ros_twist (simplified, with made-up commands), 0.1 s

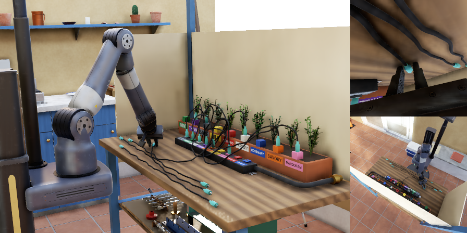R 483 283 16, 38 59 -71, -84 54 0, 20. Base. Camera -290 -1504 505, 44 88 -19, 89 -45 -4

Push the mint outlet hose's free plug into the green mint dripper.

twist: {linear: {x: 0.000, y: 0.000, z: 0.000}, angular: {x: 0.00, y: 0.00, z: 0.00}}
gripper: {position: 0.000}
cmd_vel: {linear: {x: 0.000, y: 0.000}, angular: {z: 0.00}}
